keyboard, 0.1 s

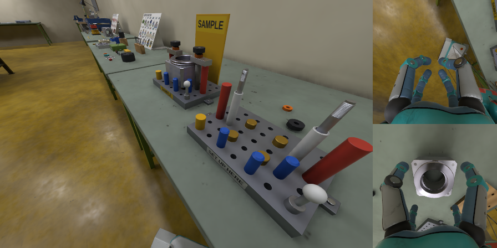R 515 97 -23, 0 100 0, -92 0 -39, 122, tips 0 -68 123, 68 0 124, 0 67 123, -67 0 123. L -350 -77 277, 0 100 1, 72 0 70, 24, tips 0 19 123, 19 0 123, 0 -19 123, -19 0 124. Base. Camera 1032, 0 66 75, 100 0 0

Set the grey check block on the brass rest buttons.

R> a1 f13 w3
